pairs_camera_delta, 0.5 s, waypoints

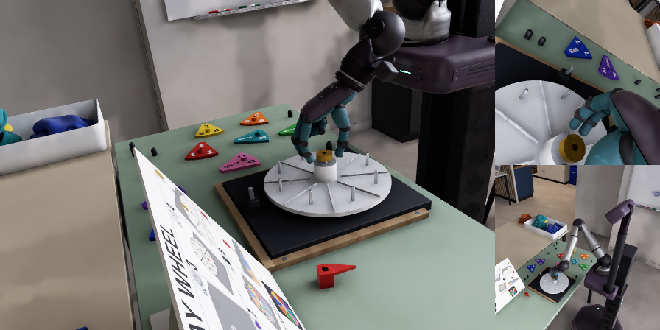R 148 -24 785, 12 88 45, -99 14 1, 42, tips 15 18 124, 23 75 125, 6 75 125, -10 41 66, -21 39 60. Base. Camera 448, -12 -89 -45

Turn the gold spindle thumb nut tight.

position x=+2 y=-1 z=+1 rotation rx=-8.4 ry=-59.8 rz=-30.7 grip=-1 thumb thumb_x=+0 thumb_y=+0 thumb_z=+0 middle middle_x=+0 middle_y=+0 middle_z=+0 ring ring_x=+0 ring_y=+0 ring_z=+0 little little_x=+0 little_y=+0 little_z=+0 | base forward=+0 left=+0 turn_left=+0.0
